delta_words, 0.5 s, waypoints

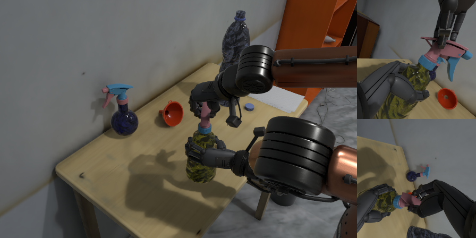R 76 485 612, 13 94 30, -90 -1 44, 13, tips 9 25 104, 21 48 104, 4 52 105, -10 58 102. L 74 582 626, -37 17 91, 93 1 38, 45, tips 12 -12 104, 19 -67 105, 4 -71 104, -9 -76 102. Camera 1421, 2 63 77, 100 -3 0

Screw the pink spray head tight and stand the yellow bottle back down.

R right 2 up 1 cw 1 tipright 1 close 13t513538479i496485493m499489496r500491497 L left 2 down 3 near 1 ccw 1 close 15t505462489i499519497m499512498r500507500
